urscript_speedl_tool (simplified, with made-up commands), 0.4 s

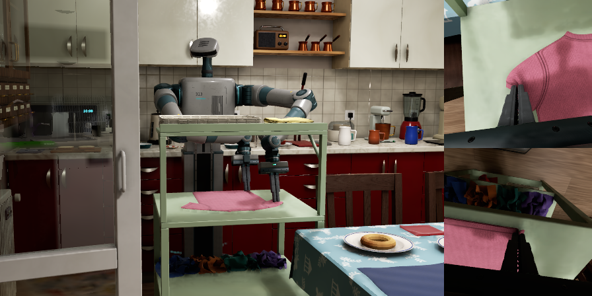R 124 484 2388, 7 94 -33, 98 0 20, 3. L 241 484 2151, 7 94 -34, -98 0 -20, 3. Base. Camera 1301, 0 12 99, 100 -1 0

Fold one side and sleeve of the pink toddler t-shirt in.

right: speedl(in_tool([-0.009, -0.009, -0.025, -0.14, 0.01, 0.05]), a=5)
right: rq_move(255)
left: speedl(in_tool([0.024, 0.031, -0.062, 0.14, -0.01, 0.03]), a=5)
left: rq_move(255)
set_base([0.000, 0.000, 0.000])
